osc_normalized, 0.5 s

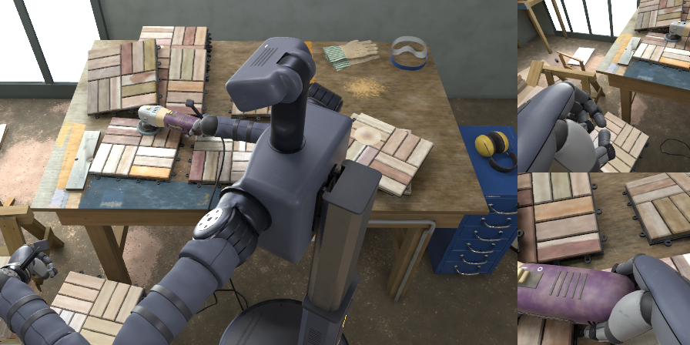R 607 -386 69, 64 13 -76, 4 -99 -14, 36, tips 13 13 127, 20 71 125, 4 56 125, -12 58 122, -28 60 109. L 472 379 323, -16 -44 -88, -94 34 0, 0, tips 18 -37 106, 19 -56 108, 6 -44 74, -10 -40 66, -21 -39 60. Base. Camera -261 698 1380, 32 -58 -75, -88 -48 1

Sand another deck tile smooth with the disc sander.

[-0.547, -0.150, 0.000, 0.008, 0.001, -0.104, 0.56, 0.000, 0.000, 0.000, 0.000, 0.000, 0.000, 0.000, 0.000, 0.000, 0.000, 0.000, 0.000, 0.000, 0.000, 0.000, 0.000, 0.000, 0.000, 0.000, 0.000, 0.000, 1.00, 0.000, 0.000, 0.000, 0.000, 0.000, 0.000, 0.000, 0.000, 0.000, 0.000, 0.000, 0.000, 0.000, 0.000, 0.000, 0.000, 0.000, 0.000]
